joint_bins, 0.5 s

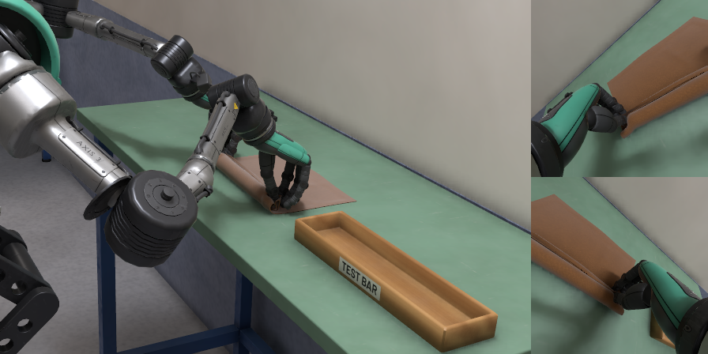R joints 45 45 -43 114 32 -82 48, 528 -171 878, 0 0 -100, 100 0 0, 0, tips 16 40 125, 23 53 126, 4 49 126, -12 47 122, -28 49 109. L joints 87 37 -91 107 43 -74 78, 536 59 880, 1 -1 -100, -100 0 -1, 0, tips 16 -40 125, 21 -54 127, 4 -49 126, -13 -47 122, -27 -49 109. Torso joints 238. Base. Camera -148 -1313 1427, 46 81 -36, 88 -48 5

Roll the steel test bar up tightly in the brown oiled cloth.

128 128 128 129 127 127 129 51 126 99 135 129 150 132 128 145 130 128 143 128 128 143 128 128 128 128 129 128 127 129 53 126 158 136 129 105 133 128 110 130 128 114 128 127 113 128 128 128 128 128
